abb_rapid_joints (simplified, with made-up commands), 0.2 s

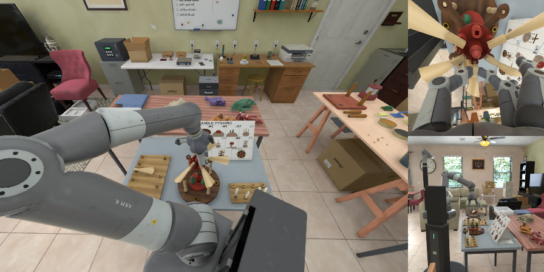R joints -38 43 -113 138 15 66 -48, 190 -303 289, -17 -19 -97, 41 -90 11, 5, tips 0 -17 175, 30 94 176, 0 11 178, -30 95 176. Torso joints 751. Base. Head -61 44. Camera -20 86 863, 35 -62 -70, -87 -49 0
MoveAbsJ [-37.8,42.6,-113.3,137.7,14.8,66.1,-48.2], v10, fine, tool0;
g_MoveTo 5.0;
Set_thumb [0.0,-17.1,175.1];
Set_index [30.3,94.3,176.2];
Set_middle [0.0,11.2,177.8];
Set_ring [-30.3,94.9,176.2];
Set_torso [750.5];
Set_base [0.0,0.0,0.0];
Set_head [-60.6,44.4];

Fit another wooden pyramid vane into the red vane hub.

MoveAbsJ [-37.0,43.1,-112.1,138.3,16.4,65.3,-48.7], v50, fine, tool0;
g_MoveTo 0.0;
Set_thumb [0.0,7.7,163.2];
Set_index [30.3,94.1,176.3];
Set_middle [0.0,-24.2,156.6];
Set_ring [-30.3,94.8,176.3];
Set_torso [749.0];
